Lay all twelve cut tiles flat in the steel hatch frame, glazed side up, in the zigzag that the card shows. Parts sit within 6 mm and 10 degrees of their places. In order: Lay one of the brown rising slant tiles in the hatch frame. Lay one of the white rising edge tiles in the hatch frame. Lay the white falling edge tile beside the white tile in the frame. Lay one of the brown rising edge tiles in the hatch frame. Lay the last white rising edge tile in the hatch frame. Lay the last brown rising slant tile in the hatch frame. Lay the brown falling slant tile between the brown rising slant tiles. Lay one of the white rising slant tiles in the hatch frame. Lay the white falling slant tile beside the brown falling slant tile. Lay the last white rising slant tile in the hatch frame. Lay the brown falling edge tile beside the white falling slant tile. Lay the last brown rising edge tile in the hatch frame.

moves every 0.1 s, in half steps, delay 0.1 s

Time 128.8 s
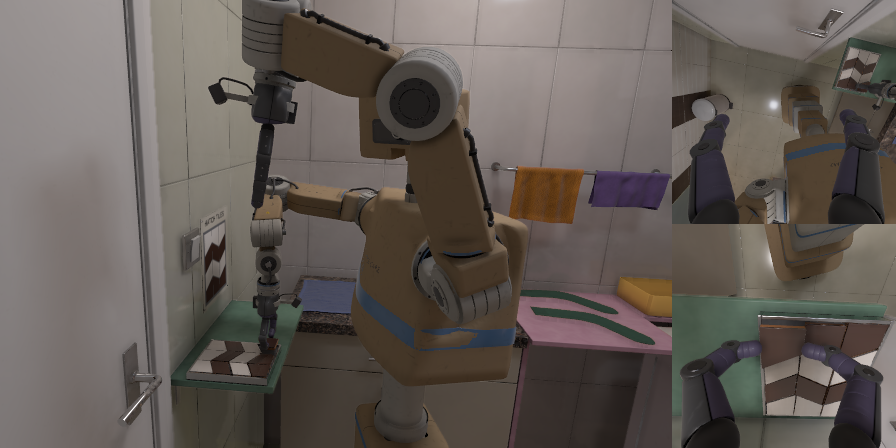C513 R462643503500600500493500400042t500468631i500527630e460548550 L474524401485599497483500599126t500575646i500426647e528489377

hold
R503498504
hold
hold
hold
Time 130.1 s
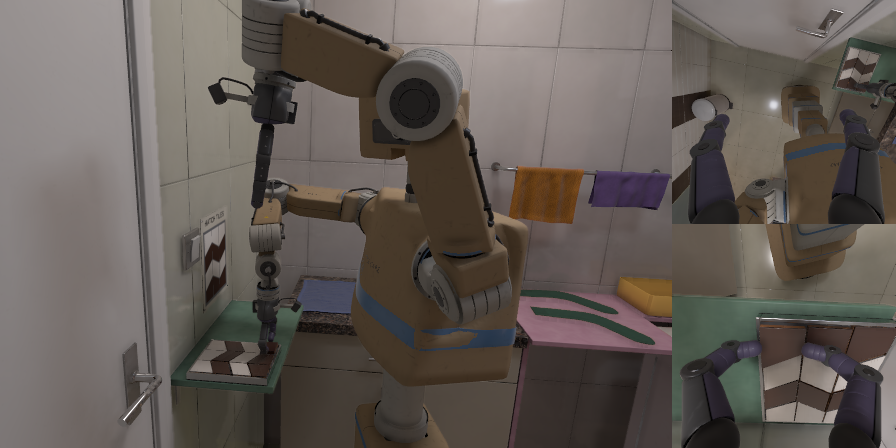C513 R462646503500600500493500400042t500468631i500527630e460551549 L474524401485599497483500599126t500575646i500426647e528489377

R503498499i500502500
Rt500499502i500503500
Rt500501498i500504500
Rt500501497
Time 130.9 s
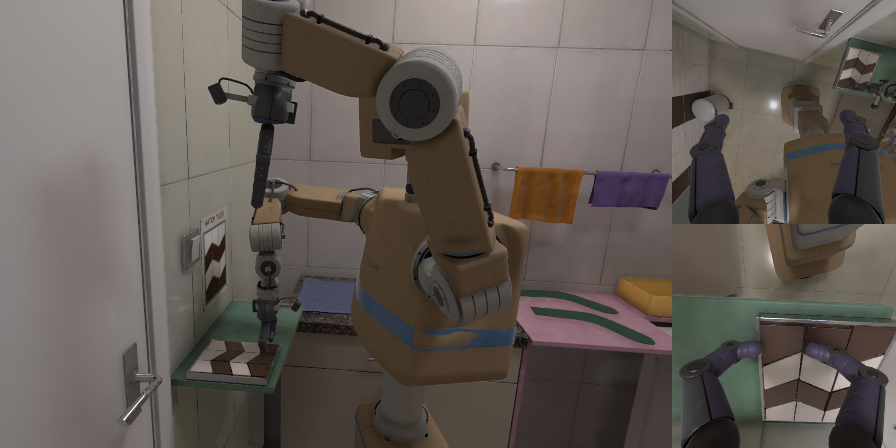C513 R462645503500600500493500400046t500468630i500531631e460550549 L474524401485599497483500599126t500575646i500426647e528489377

R506448501t500486515
R509434500i500508507e511438501
R512428499500500500500e515428501
R514424499e518436505
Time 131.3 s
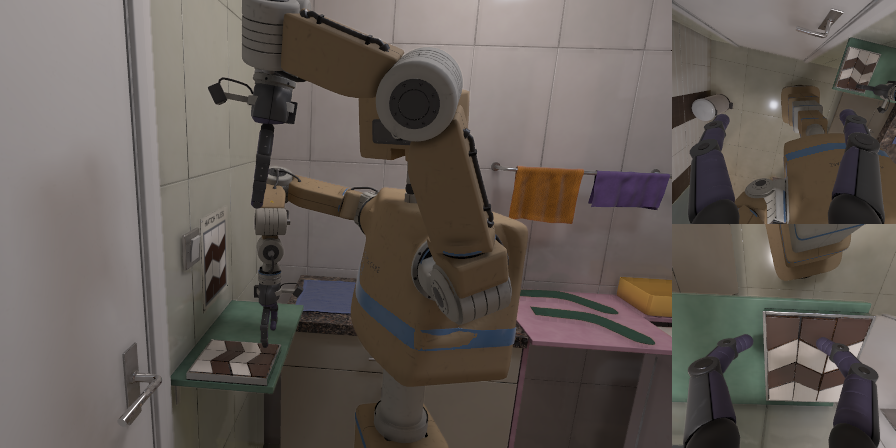C513 R463634503500600500493500400075t500455645i500547646e461542550 L474524401485599497483500599126t500575646i500426647e528490377

R516426500e519446508
R516432500t500499500e520446504
R514440499t500499500e523446503
R512454499e520460501
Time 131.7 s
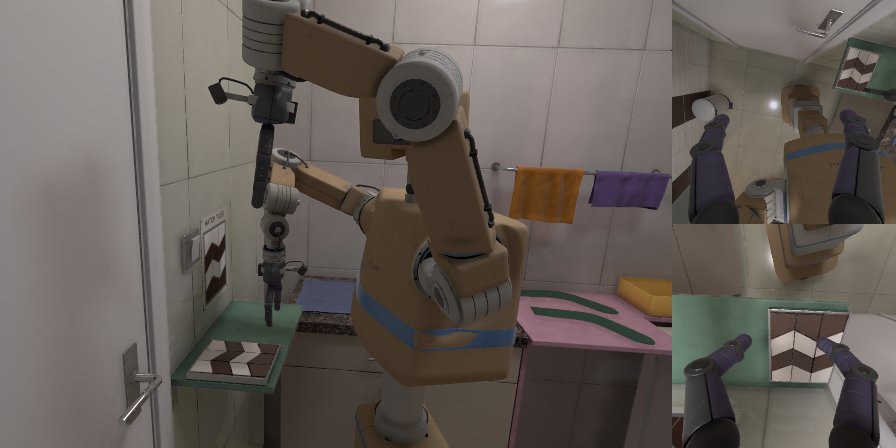C513 R466619503499600500493500400077t500453646i500547646e466529552 L474524401485599498483500599126t500575646i500426647e528490377

R509472500e511480501
R507486499
hold
hold
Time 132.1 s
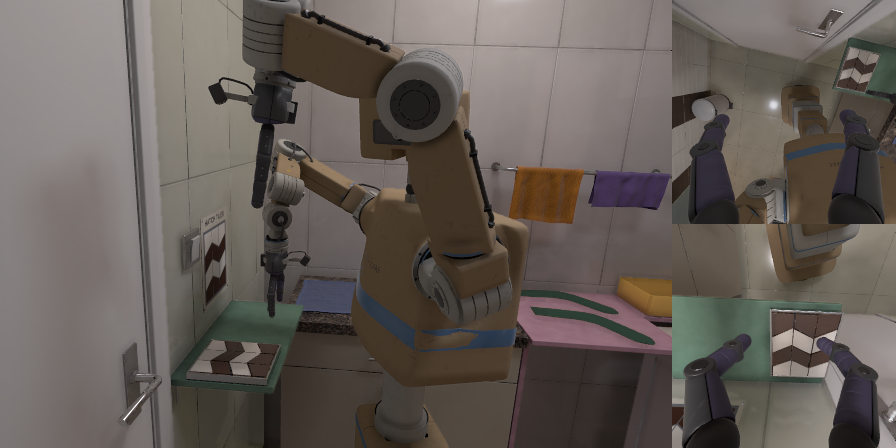C513 R467614503500600500493500400077t500453646i500547646e469523552 L474524401485599498483500599126t500575646i500426647e528490377

hold
hold
hold
R502496501
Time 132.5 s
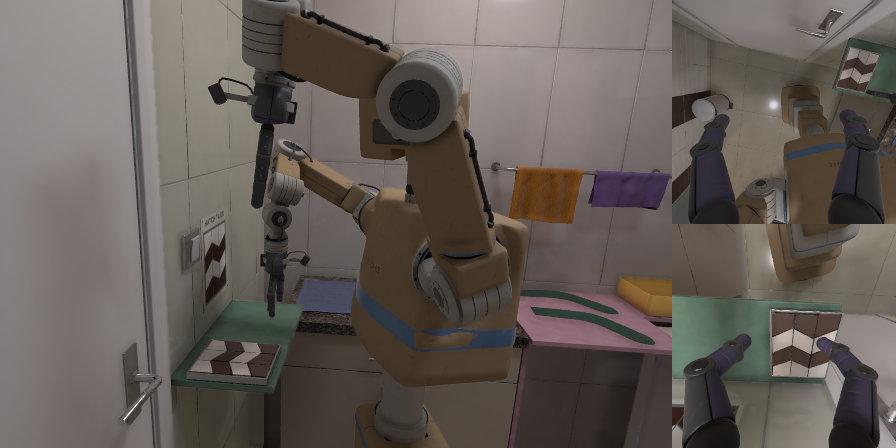C513 R467614503500600500493500400077t500453646i500547646e469523552 L474524401485599497483500599126t500575646i500426647e528490377

hold
hold
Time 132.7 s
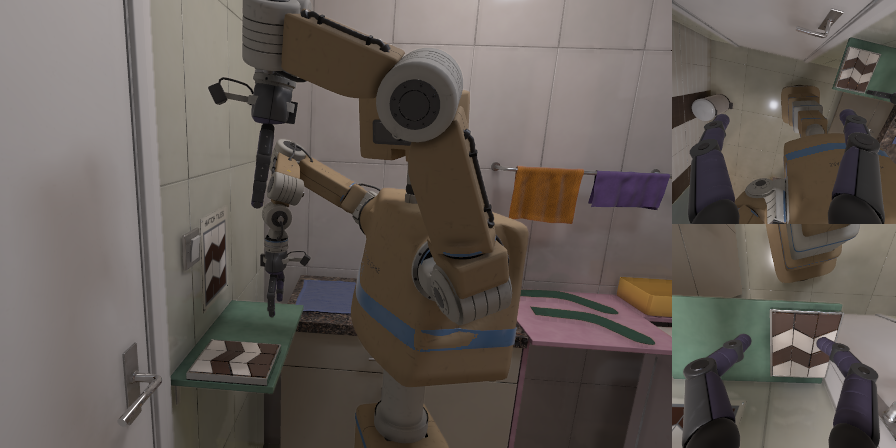C513 R467614503500600500493500400077t500453646i500547646e469523552 L474524401485599497483500599126t500575646i500426647e528490377

R503498499
done
